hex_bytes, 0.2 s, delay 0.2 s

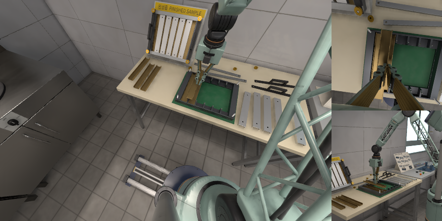R 214 537 543, -2 100 0, 92 2 -39, 2. Base. Camera 634, 0 86 51, 100 0 0

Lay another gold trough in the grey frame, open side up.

805915867800800800FFF800800800
